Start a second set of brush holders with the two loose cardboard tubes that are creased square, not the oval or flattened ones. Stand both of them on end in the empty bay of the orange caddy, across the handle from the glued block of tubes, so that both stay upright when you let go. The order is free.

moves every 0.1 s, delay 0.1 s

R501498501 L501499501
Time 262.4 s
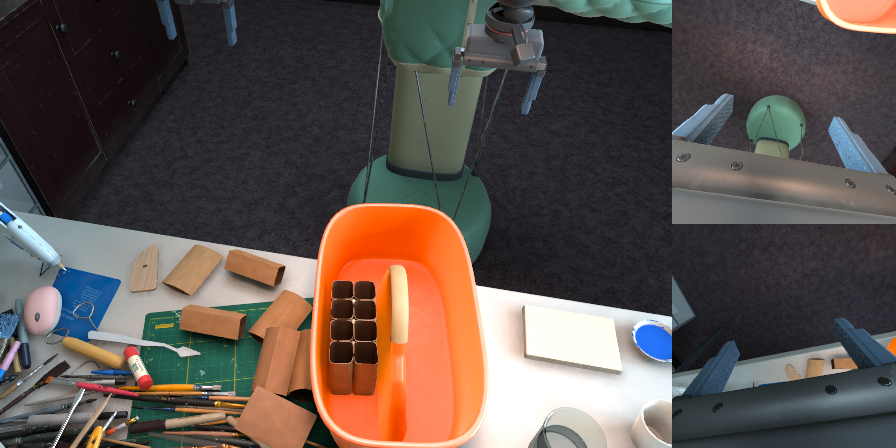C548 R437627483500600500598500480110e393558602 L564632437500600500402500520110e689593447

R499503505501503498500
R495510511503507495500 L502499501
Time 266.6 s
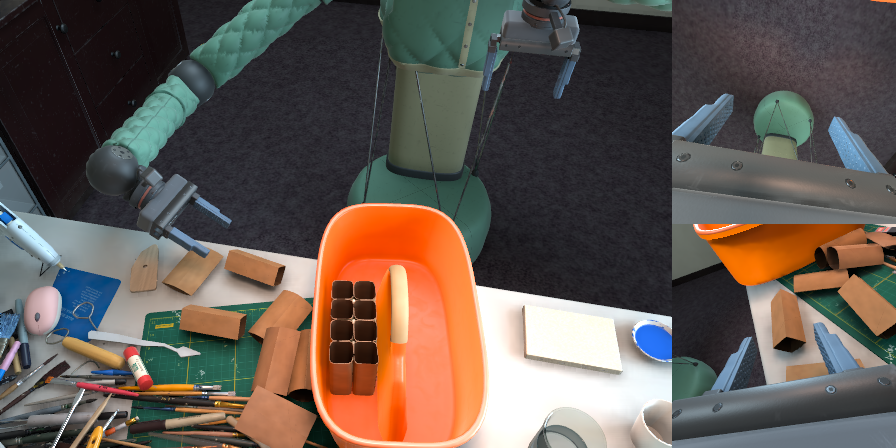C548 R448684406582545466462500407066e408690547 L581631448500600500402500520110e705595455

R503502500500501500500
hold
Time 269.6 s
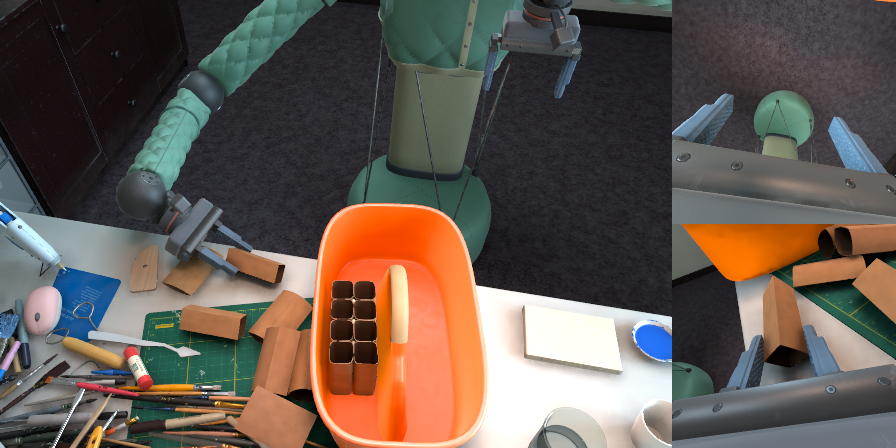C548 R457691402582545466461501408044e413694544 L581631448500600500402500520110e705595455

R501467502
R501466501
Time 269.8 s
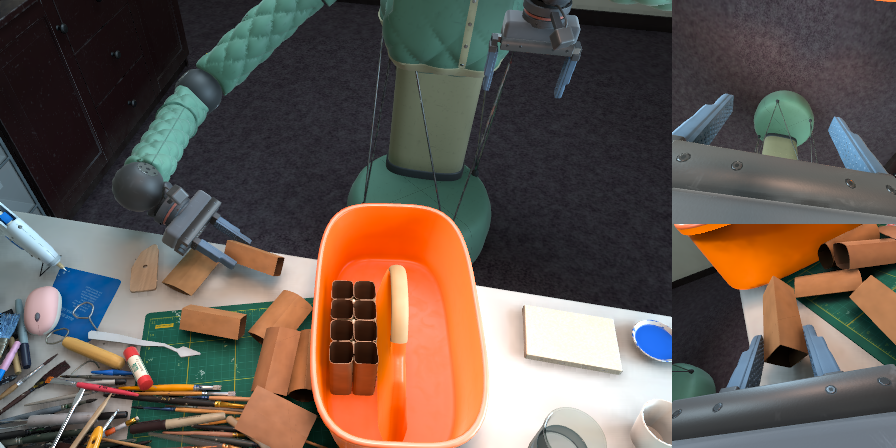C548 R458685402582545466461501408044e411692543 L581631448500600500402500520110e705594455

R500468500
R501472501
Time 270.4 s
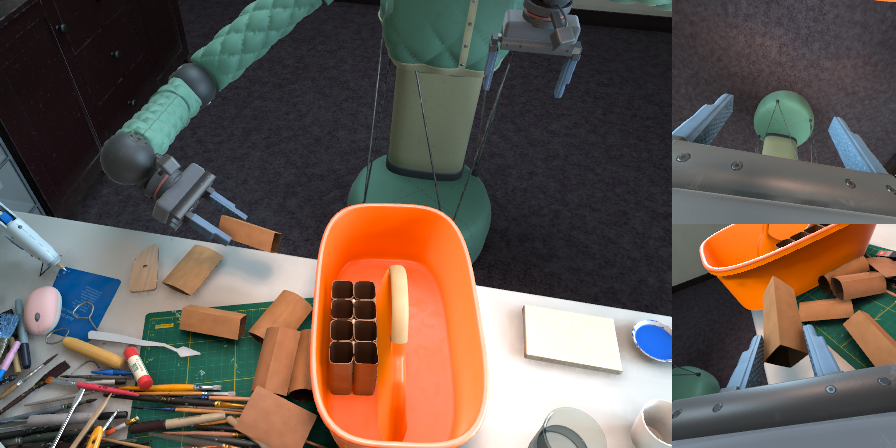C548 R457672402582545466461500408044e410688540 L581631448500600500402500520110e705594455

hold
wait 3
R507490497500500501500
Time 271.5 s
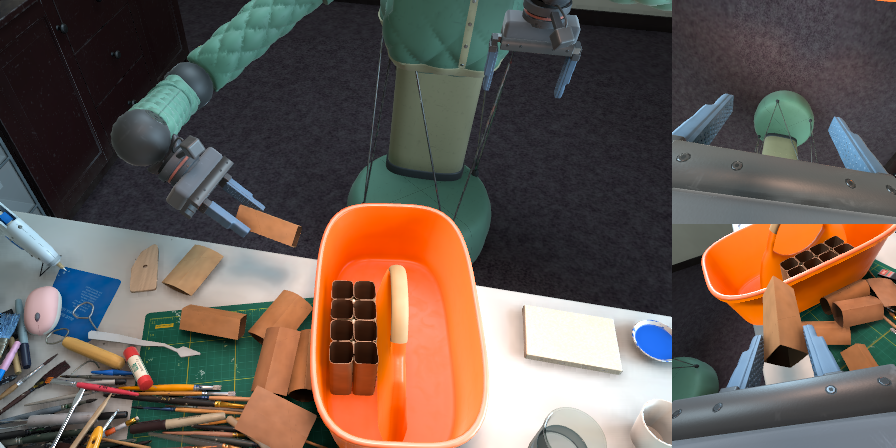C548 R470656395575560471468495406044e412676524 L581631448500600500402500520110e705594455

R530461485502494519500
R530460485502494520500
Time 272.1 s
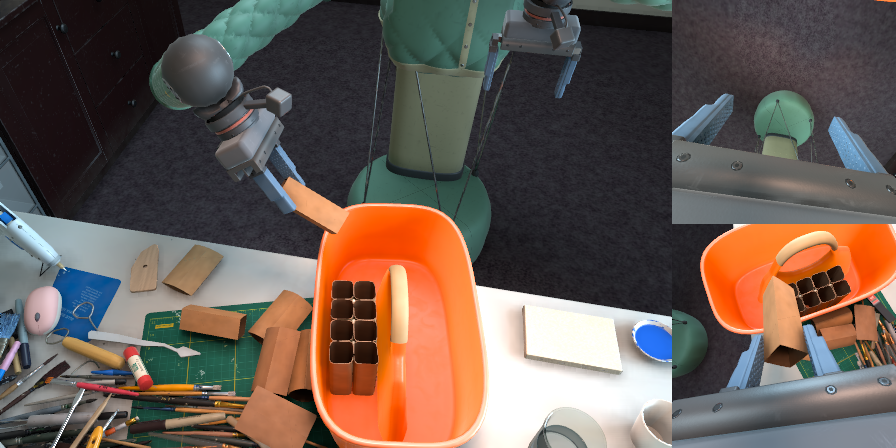C548 R487634385549585481483488402044e420653500 L581631448500600500402500520110e705594455

R535468481501494519500
R538473479501494519500e537447461
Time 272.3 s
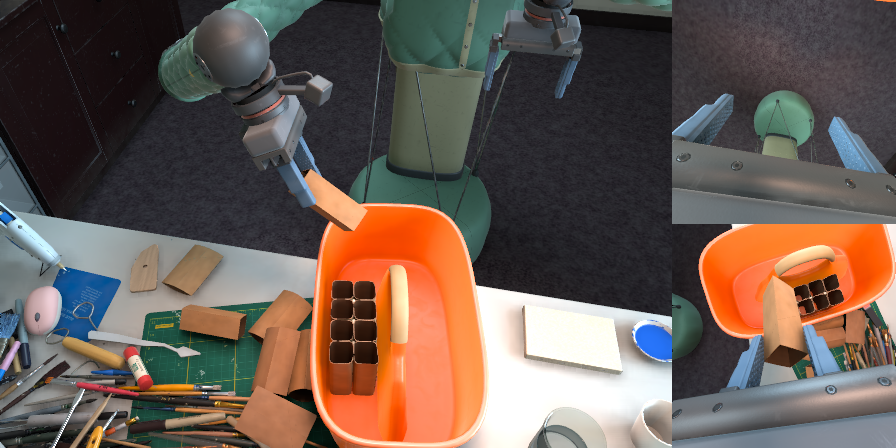C548 R494627381538591484489487401044e427644491 L581631448500600500402500520110e705594455

R540478478501494519500e535434466
R541482477501495519500e539433470 Le498503498
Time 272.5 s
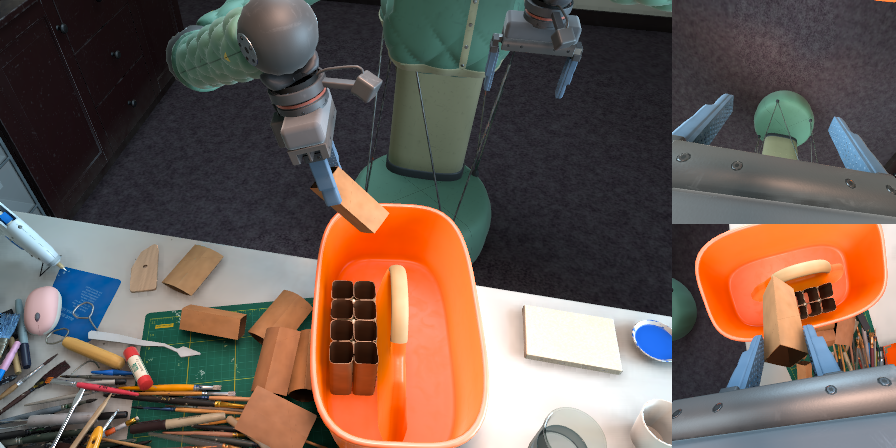C548 R503623376525596487495487401044e434633483 L581631448500600500402500520110e705594455

R541487476501495518500e545439473
R542495476501494518500e555454471
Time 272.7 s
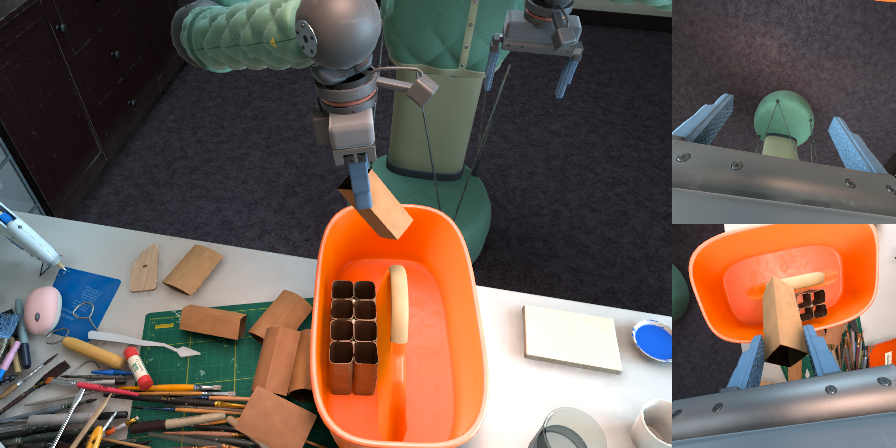C548 R514619369509599489502489401044e445611475 L582631448500600500402500520110e705594455

R542500475501494519500e561462474
R541511476501494519500e563470476
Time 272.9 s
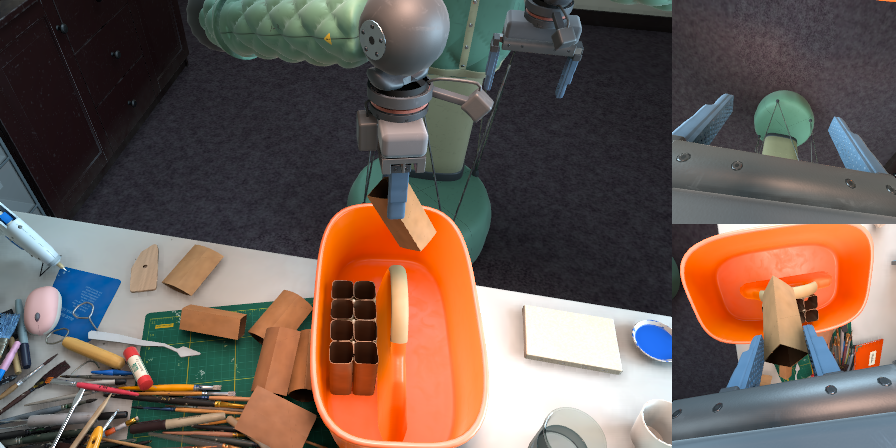C548 R523619364495599490508491401044e457602469 L582631448500600500402500520110e705594455

R536519478501494518500e562482479
R529532482501494518500
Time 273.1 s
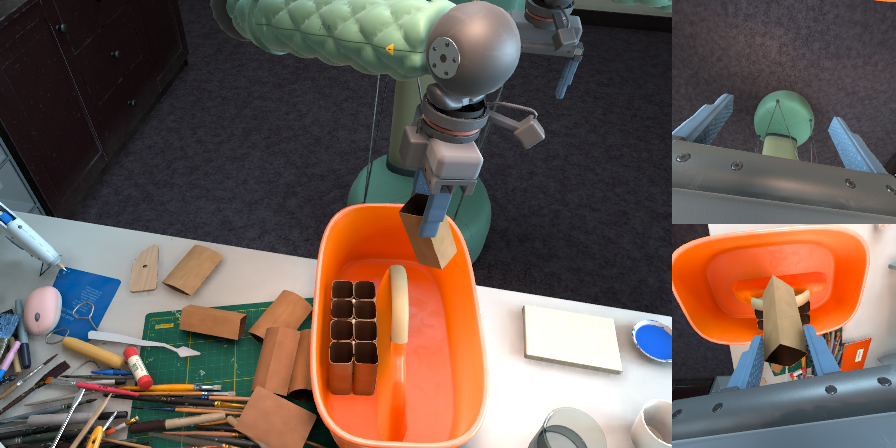C548 R531623359482598491513493401044e469597465 L582631448500600500402500520110e705594455

R522542487501494518500
R512549493501494517500
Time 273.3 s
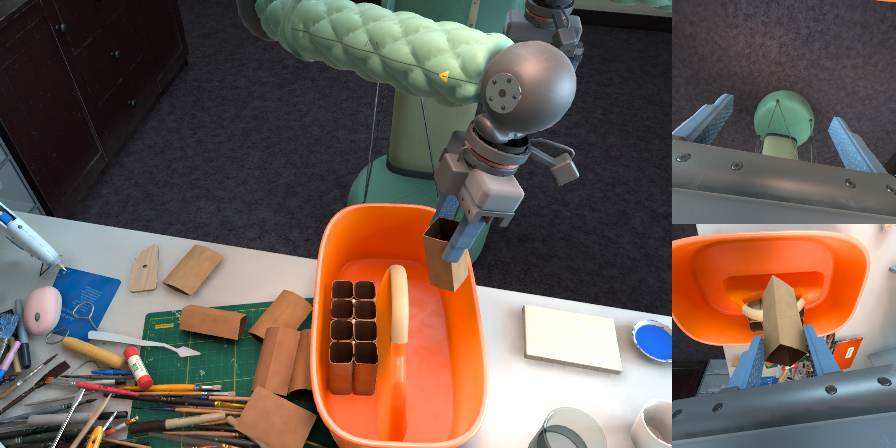C548 R536632355470595491518497402044e478598462 L582631448500600500402500520110e705594455

R506553496500495515500e528521490
R501553499500497509500
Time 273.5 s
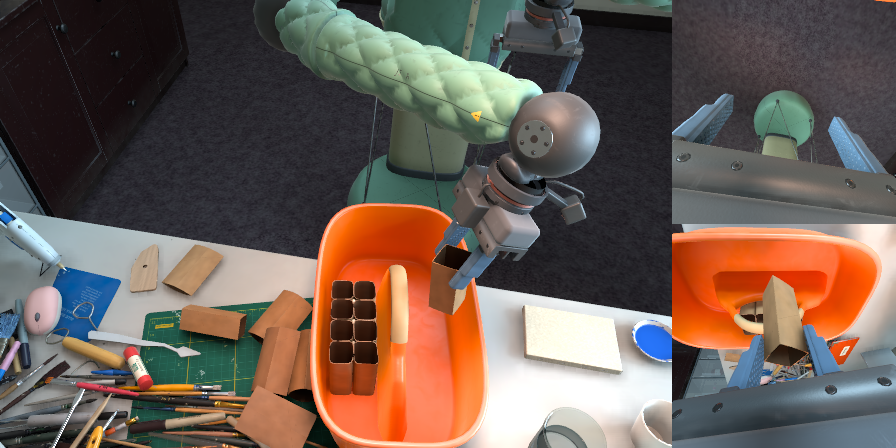C548 R537643354459591490522499402044e482601461 L582631448500600500402500520110e705594455

R499554502500498504500
R499552502500499501500
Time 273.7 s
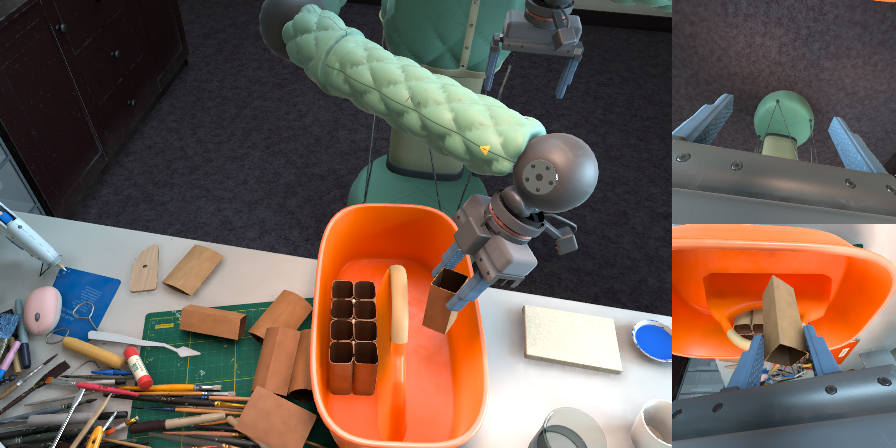C548 R537655354456589490524501403044e483607460 L582631448500600500402500520110e705594455

R499548502e508531496
R500540502e510524497
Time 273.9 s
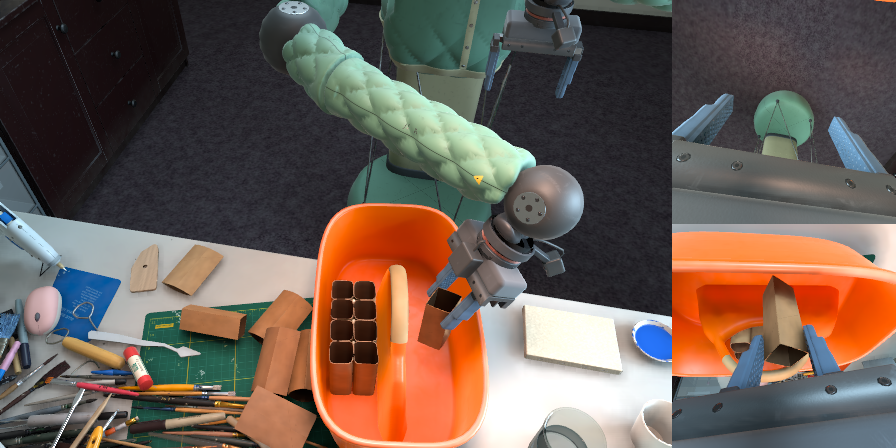C548 R537665354456589490524501403044e483613460 L582631448500600500402500520110e705594455

R500532502
R500524501
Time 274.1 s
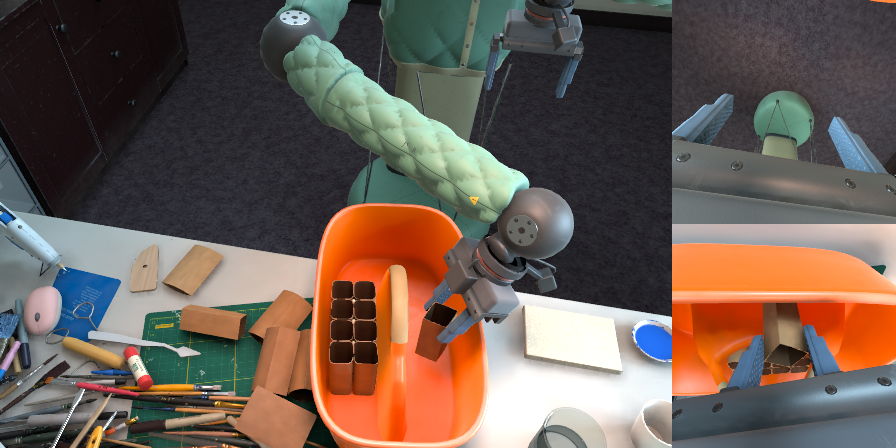C548 R538673354456589490524501403044e483617460 L582632448500600500402500520110e705595455

R499515501
R499511502
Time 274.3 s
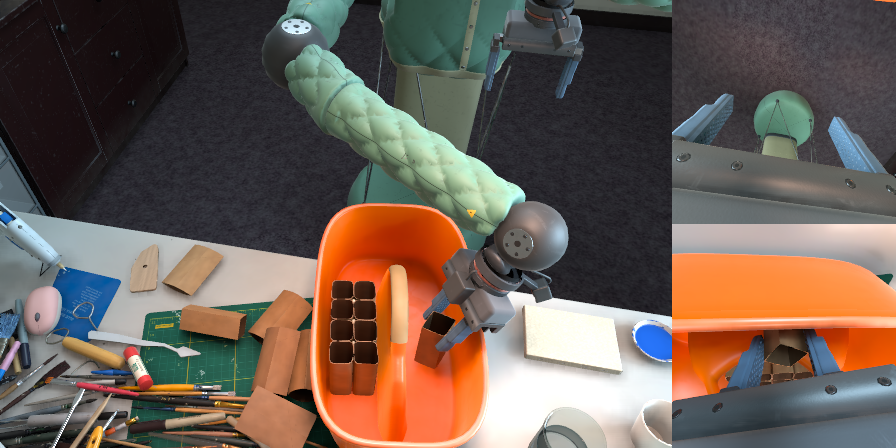C548 R538677354456589490524500403044e483619460 L582631448500600500402500520110e705594455

R499508502
hold
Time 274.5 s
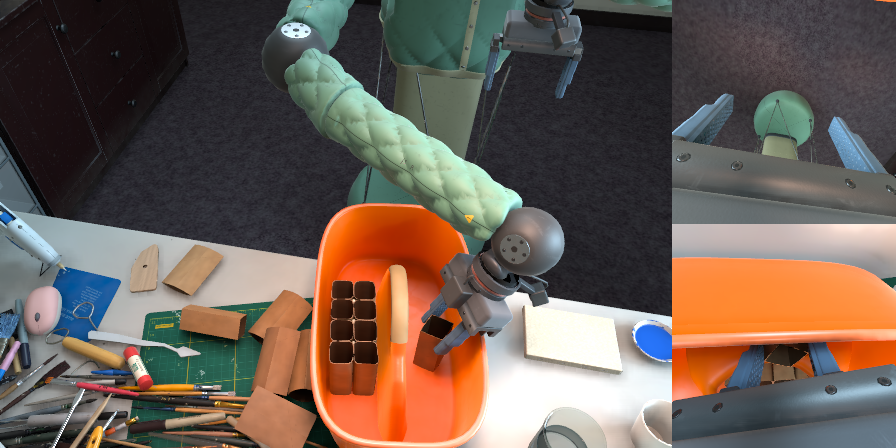C548 R537679354456589490524501403044e483620460 L581631448500600500402500520110e705594455

hold
hold
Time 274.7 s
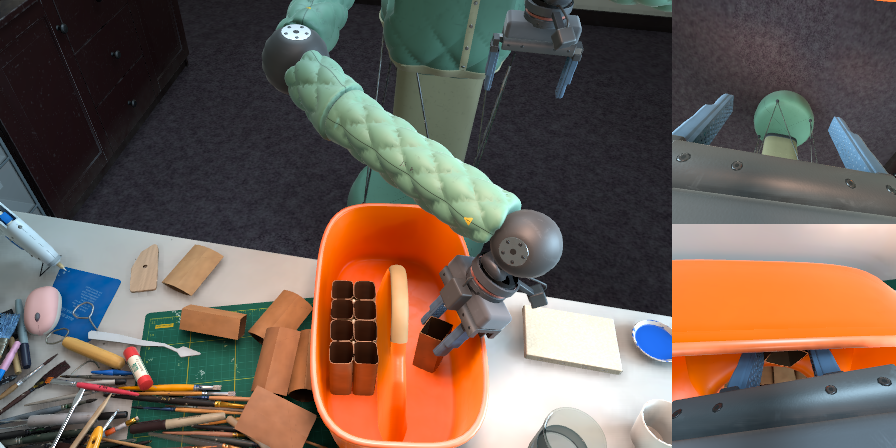C548 R537679354456589490524501403044e483620460 L582631448500600500402500520110e705594455

hold
hold
R499498501
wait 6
R499499502500500500521
hold
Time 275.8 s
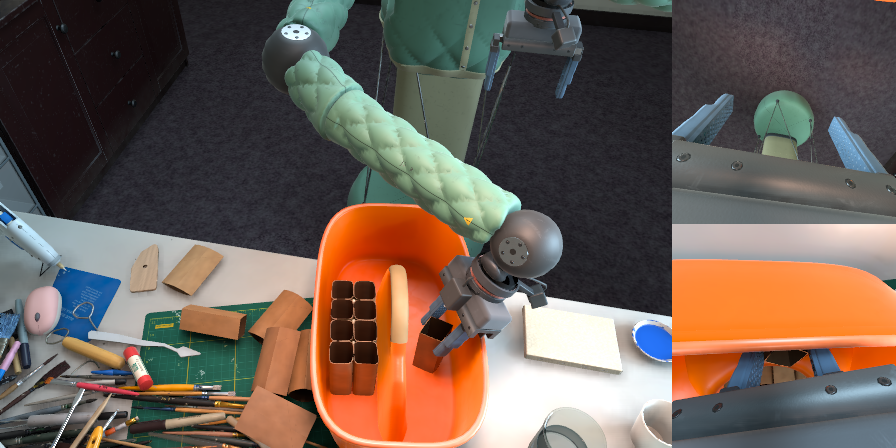C548 R537679354456589490524500403044e483620460 L582631448500600500402500520110e705594455

hold
hold
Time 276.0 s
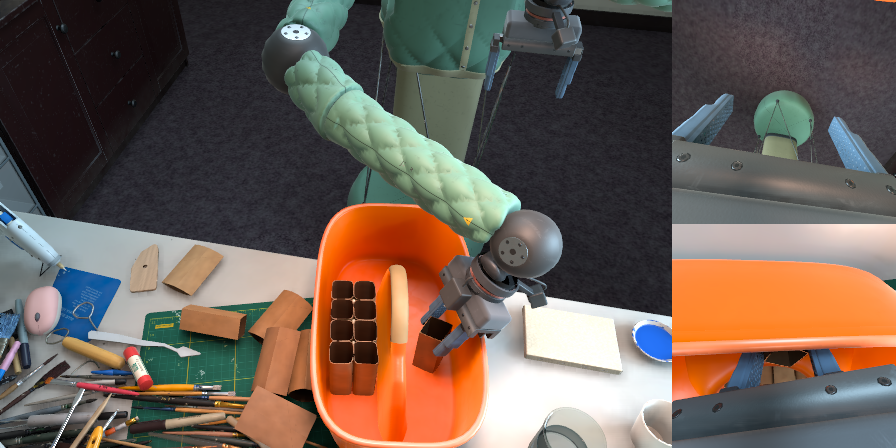C548 R537680354456589490524501403054e482620460 L582631448500600500402500520110e705594455

R499498501
hold
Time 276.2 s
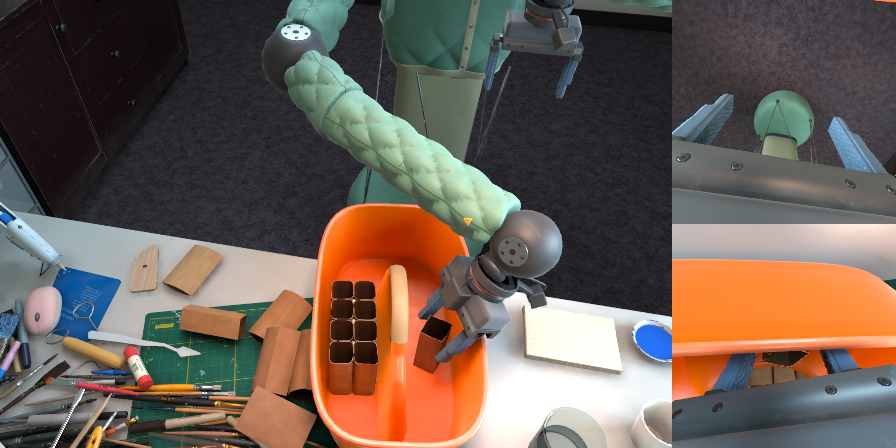C548 R537680354456589490524501403065e482620460 L582631448500600500402500520110e705594455

hold
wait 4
R499488501
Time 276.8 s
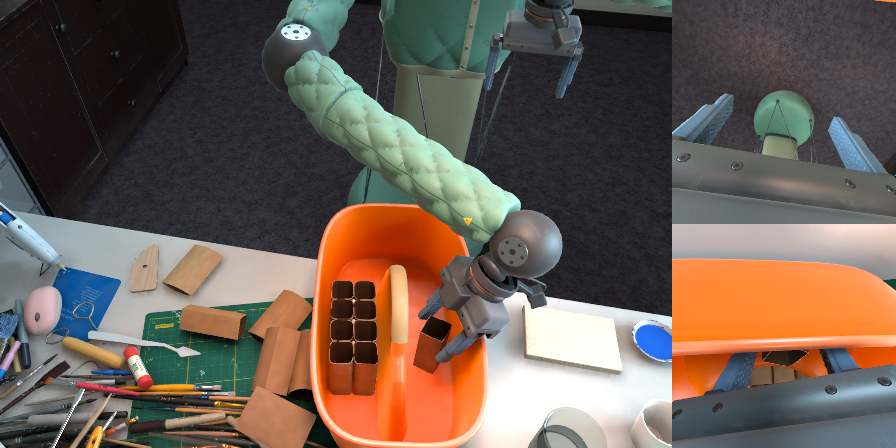C548 R537680354456589490524501403065e482620460 L582631448500600500402500520110e705594455

R499476501
R499463502e508486498
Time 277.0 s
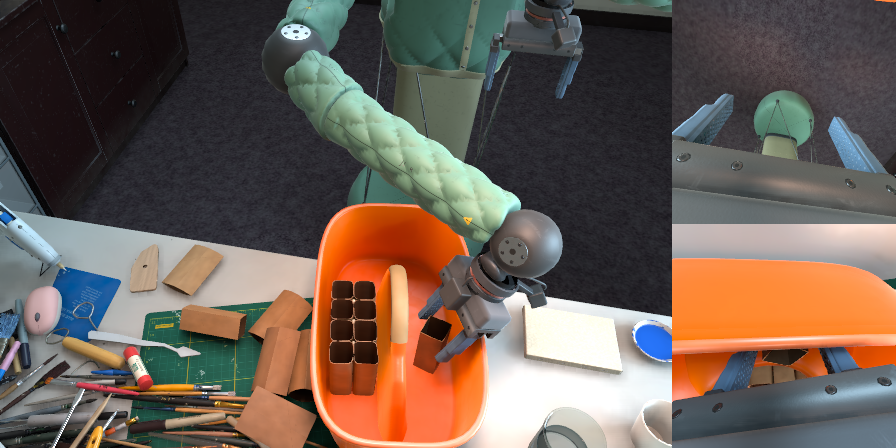C548 R537678354456589490524501403065e482620460 L582631448500600500402500520110e705594455

R499457502e508482499
R496449502500501497500e503479501
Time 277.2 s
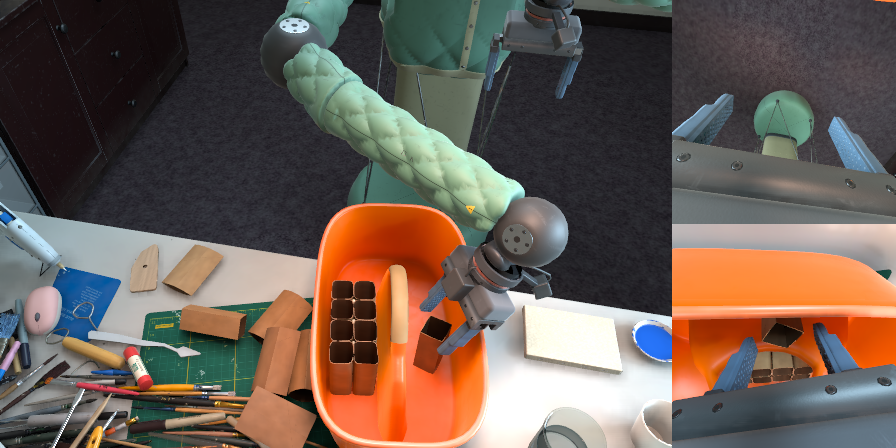C548 R537669354456589490524501403065e482613460 L582631448500600500402500520110e705593455

R491449504500502493500e496484502
R482450505500503487500e483486506
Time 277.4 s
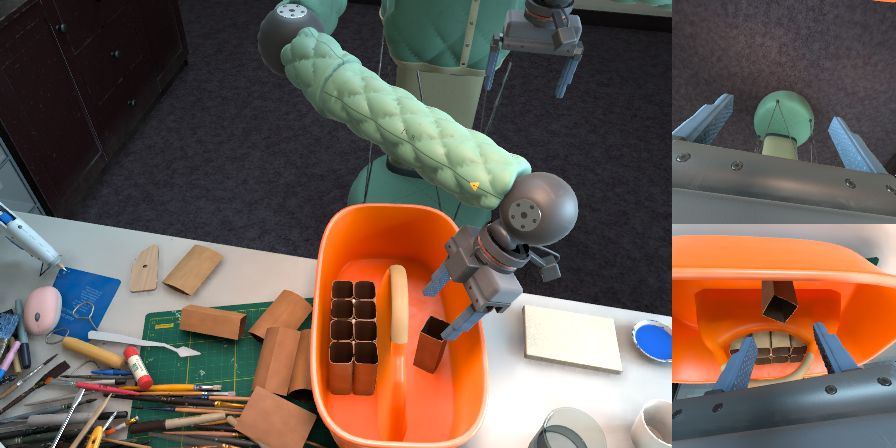C548 R536659355458590490523500403065e479608461 L582632448500600500402500520110e705594455

R474455507500504483500
R463465508500504481500
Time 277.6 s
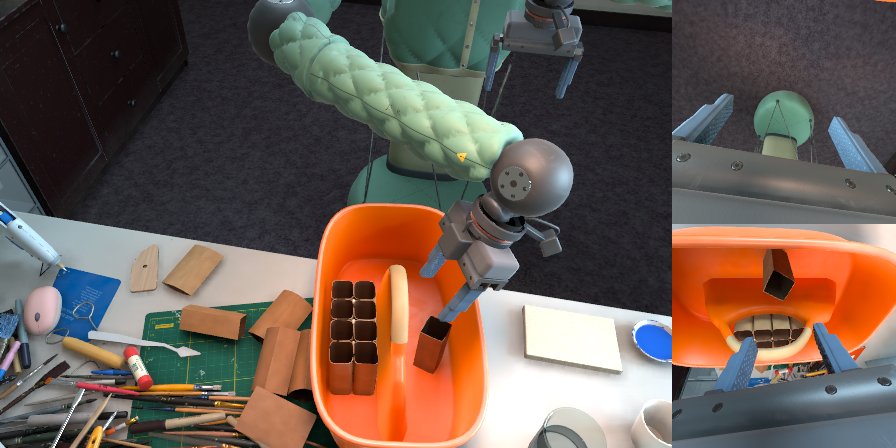C548 R532648355468594491521497402065e471606463 L582632448500600500402500520110e705594455

R458474509501504481500
R453486510501504481500e459514517
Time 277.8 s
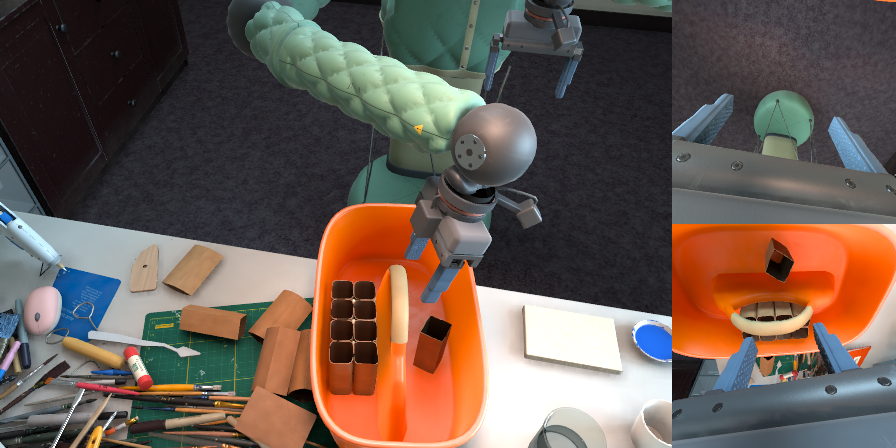C548 R524641357481598491517495402065e462607467 L581631448500600500402500520110e705594455

R451492510501504481503e459518519
R450496511500504481500e461520518
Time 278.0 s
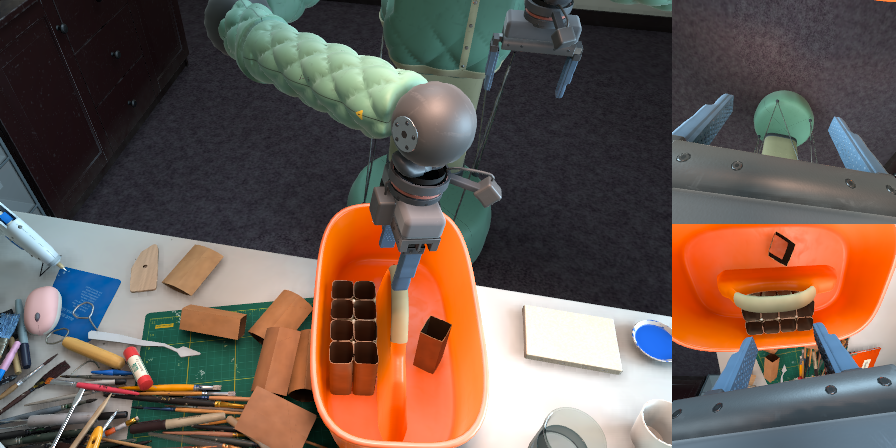C548 R516639358491599492514494401065e456608469 L581631448500600500402500520110e705594455

R449498511501504481500e463522521
R450499511501504481500
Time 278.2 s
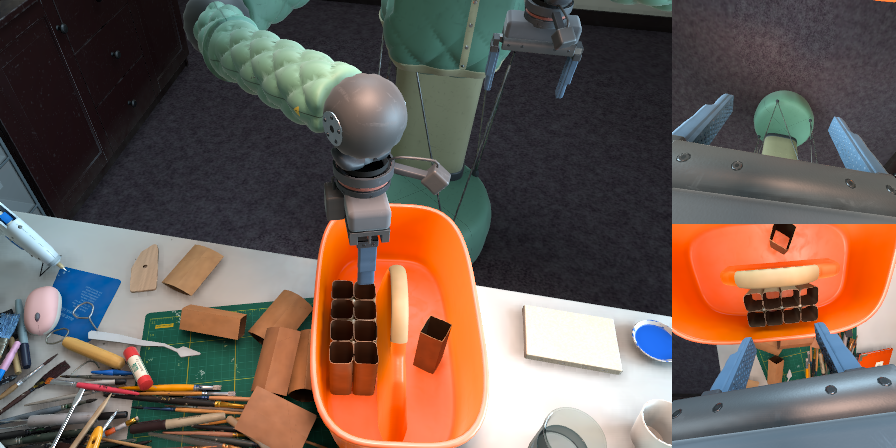C548 R506639360505600493511492401068e446611474 L582631448500600500402500520110e705594455

R449502510501505480500
R451506510500504481500 L500498501
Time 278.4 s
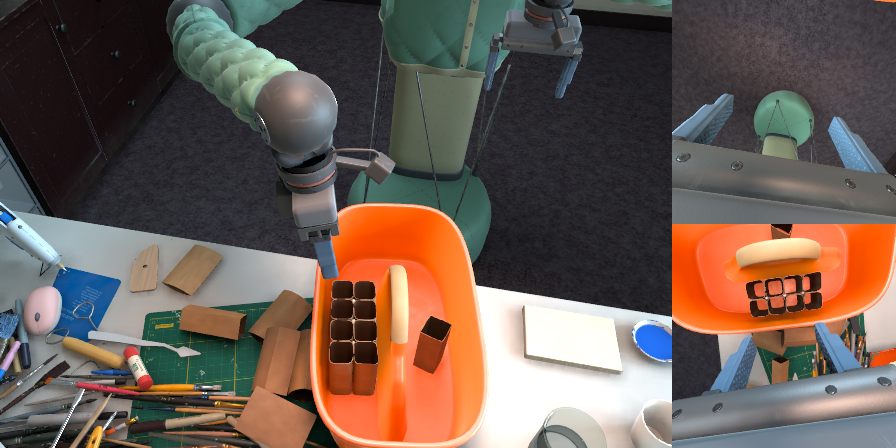C548 R492639363522597493505492400068e433619482 L581631448500600500402500520110e705594455

R452510510500504481500
R454514509500504481500e480528519
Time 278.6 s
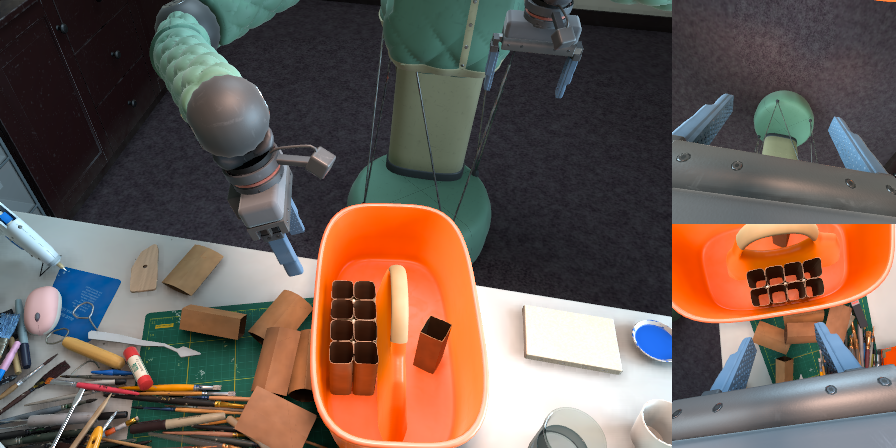C548 R485640364532594492502491400068e430621485 L581631448500600500402500520110e705594455

R455519509501504481500e483527519
R456524509501504481500 L500499501
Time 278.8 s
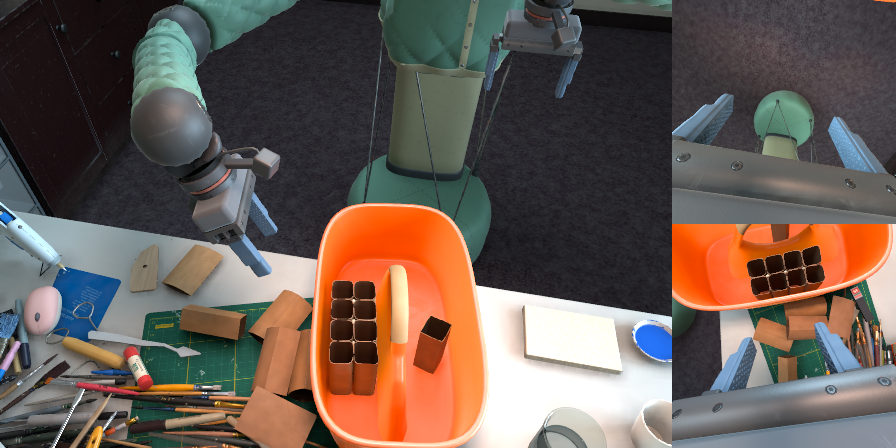C548 R472644366548587491497492400068e421630493 L581631448500600500402500520110e705594455

R461528508500504481500
R464533507500504480500
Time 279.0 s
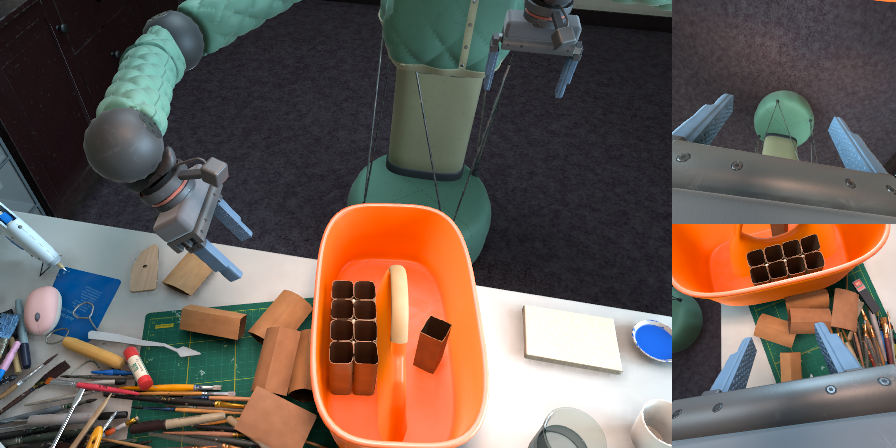C548 R463649368559580490493493401068e418637498 L581631448500600500402500520110e705594455

R466535507500504481500
R469536506500504481500
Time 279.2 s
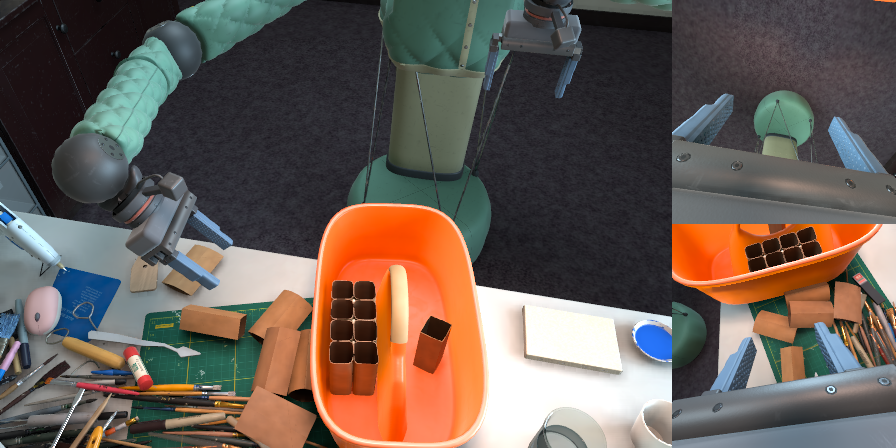C548 R455657369570570488489494401068e416644502 L581631448500600500402500520110e705594455

R469537507501504482500
R471537506501504484500e508525501
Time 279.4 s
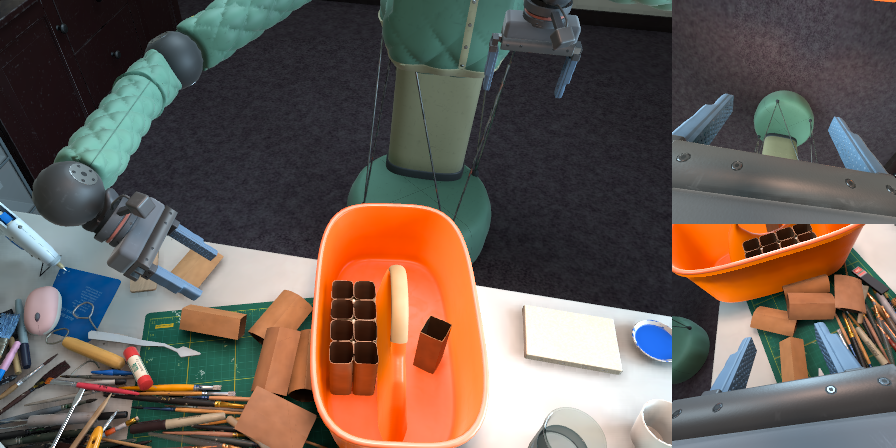C548 R450663370577563487486496401068e416648503 L581631448500600500402500520110e705594455

R472534506500503486500
R477528505500502491500
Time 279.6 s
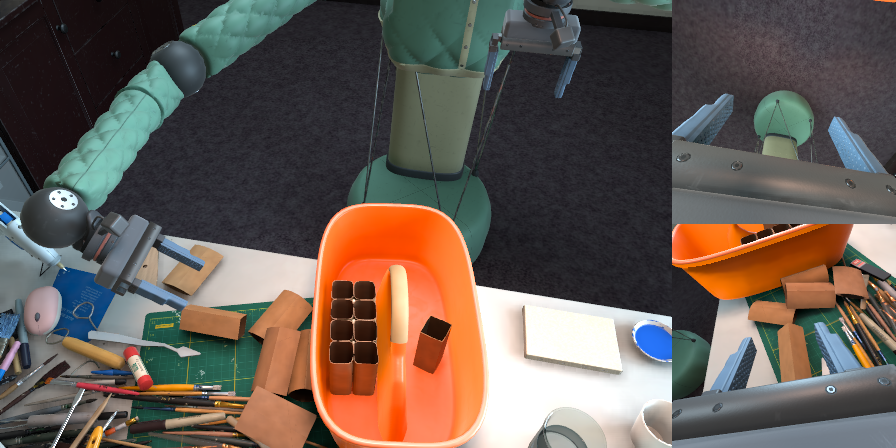C548 R442673371585551484482499402068e416656506 L581631448500600500402500520110e705594455

R483523504500501496500
R487517504
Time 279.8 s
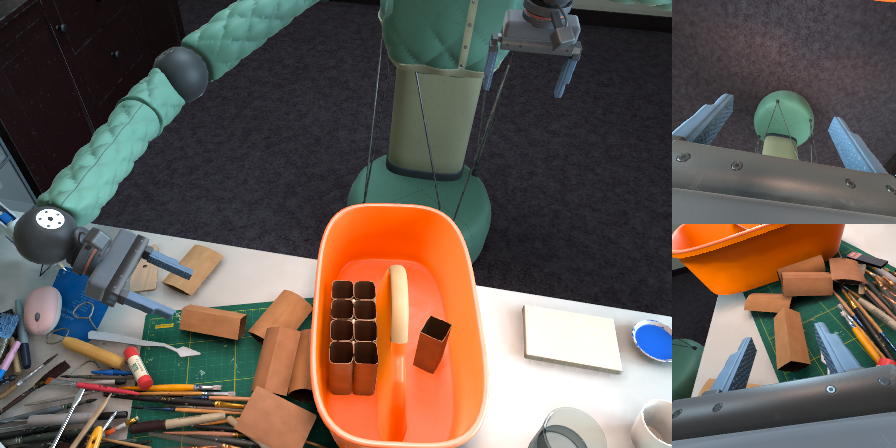C548 R437680372588545483481500402068e417658506 L581631448500600500402500520110e705594455

R490511503
R494506502
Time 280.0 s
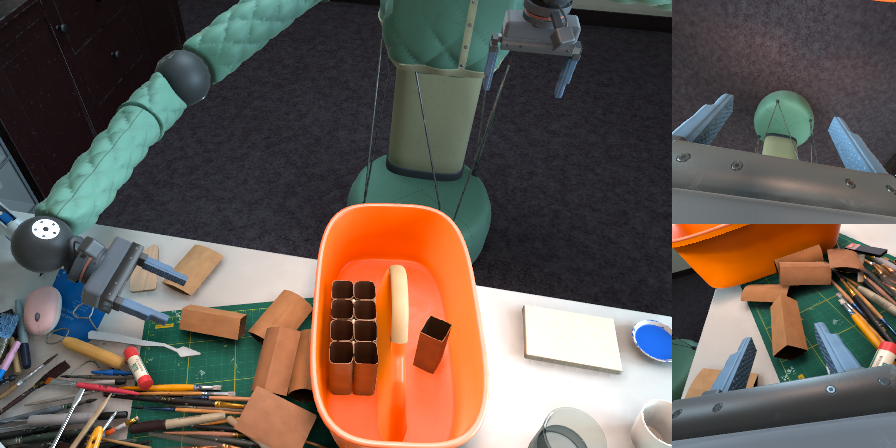C548 R434683373588545483481500402068e417659506 L581631448500600500402500520110e705594455

hold
hold
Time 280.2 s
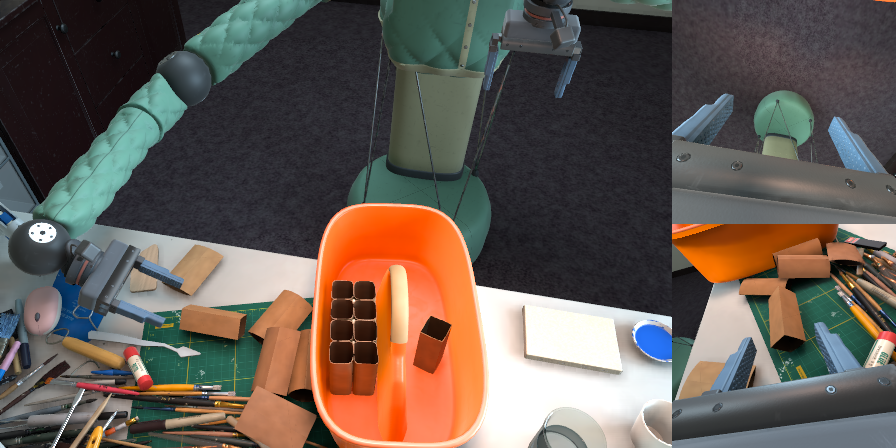C548 R433684373588545483481500402068e418659505 L581631448500600500402500520110e705594455

hold
R508501500500500500497
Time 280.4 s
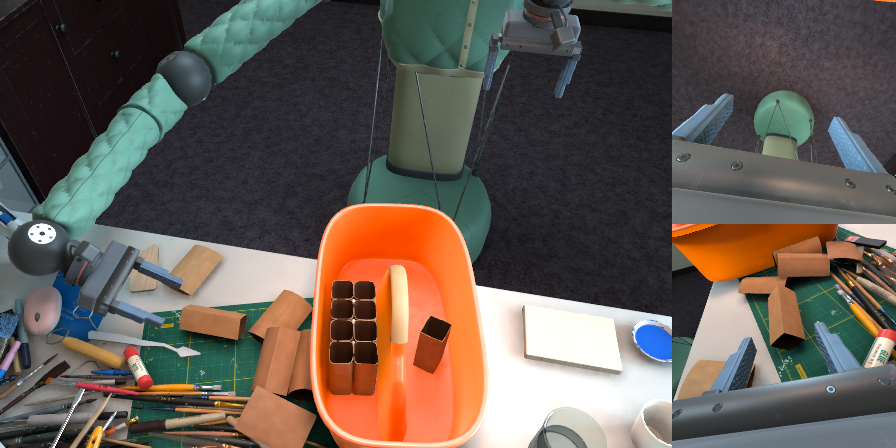C548 R433685373588545483481500402068e418659505 L581631448500600500402500520110e705594455

R514506499
R517511498
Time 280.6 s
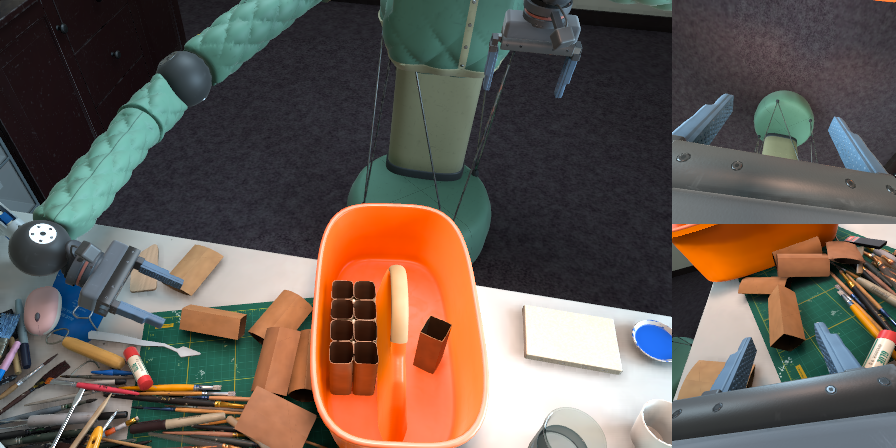C548 R434685373588545483481500402068e418659505 L581631448500600500402500520110e705594455

R517514498500500500497
R515512499
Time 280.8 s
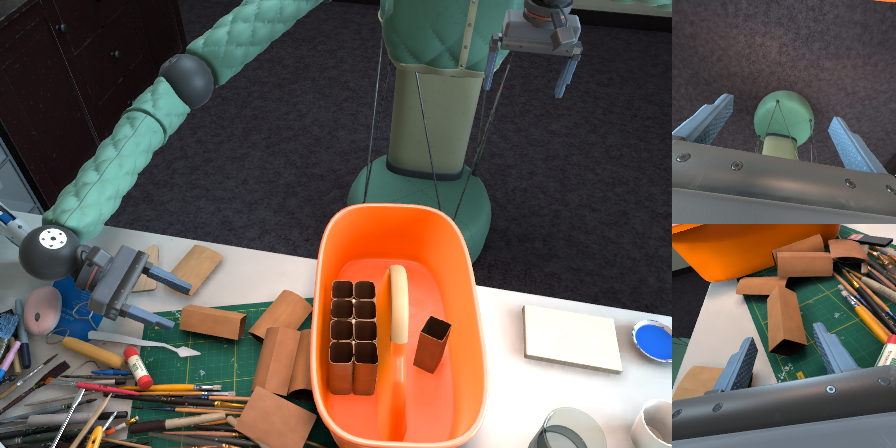C548 R437688372588545483481500402065e419661505 L581631448500600500402500520110e705594455

R511508499500500500497
R508505500
